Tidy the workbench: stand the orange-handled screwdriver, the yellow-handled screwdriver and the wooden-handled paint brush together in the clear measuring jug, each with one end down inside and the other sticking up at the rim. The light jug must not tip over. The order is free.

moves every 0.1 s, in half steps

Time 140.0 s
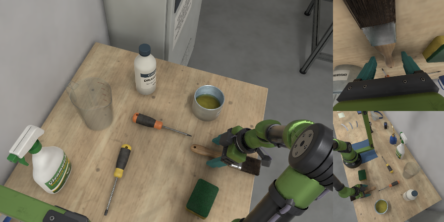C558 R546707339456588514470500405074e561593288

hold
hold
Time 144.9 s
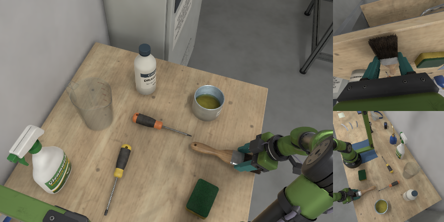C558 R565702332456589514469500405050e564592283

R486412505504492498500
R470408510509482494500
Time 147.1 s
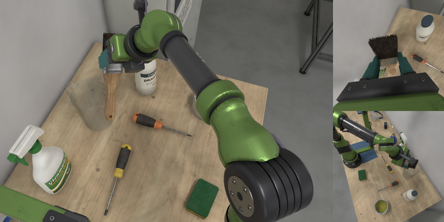C558 R471634366448577537583535544050e533581273

R401488538556450499500e500512540
R402488537555454496500e484512538
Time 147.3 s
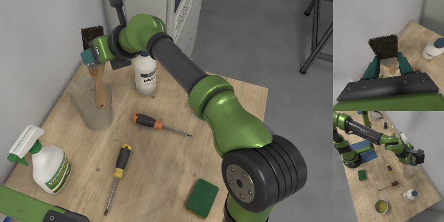C558 R460633369441570541573523564050e533582278

R412490534554462495500e479512534
R432492527544472495500e482510527
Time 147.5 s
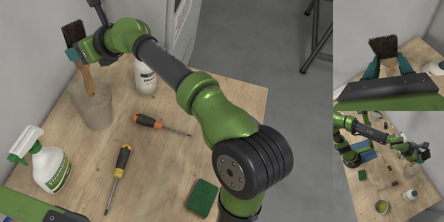C558 R451632373437563546564509577050e531583282

R456496519531482496500e486508519
R479498512516492499500e493504510
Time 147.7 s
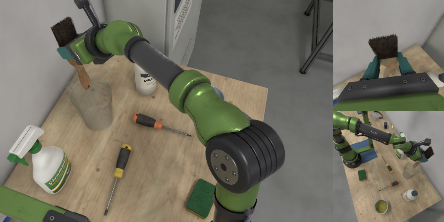C558 R447631374435559548559500581050e529584284

hold
R502500501500500500500
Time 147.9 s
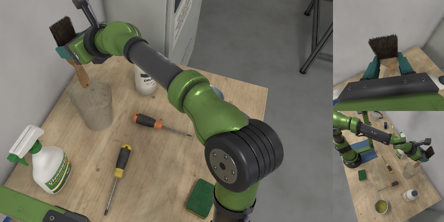C558 R447631374434558548559500581050e529584284

hold
hold
R500518500
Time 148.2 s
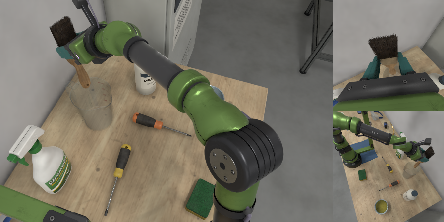C558 R447631374435559548559500581050e529584284

R500538500e495502506
R499562502e493506512
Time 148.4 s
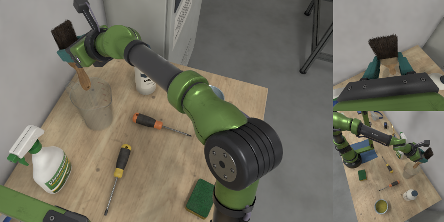C558 R447635375435559548559500581050e529585285

R497578500e493510522
R499588502e500516533
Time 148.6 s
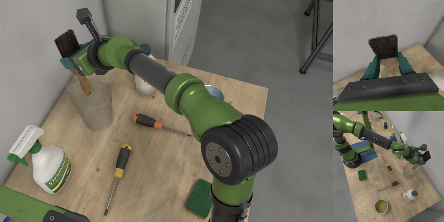C558 R447643375434558548559500581050e528586287

R499590502e512522544
R499588502e520530553
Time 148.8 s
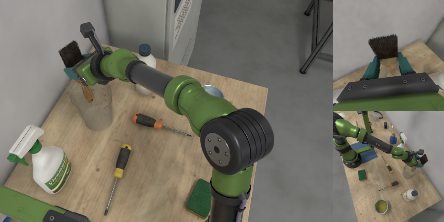C558 R446653375435559548559500581050e529588292

R499582502
R500566500
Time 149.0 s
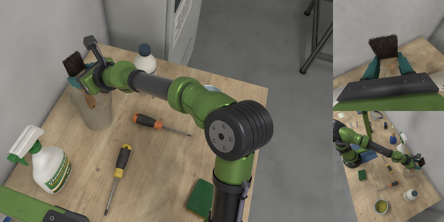C558 R446662375435559548559500581050e531592298

R500550500
R500536500
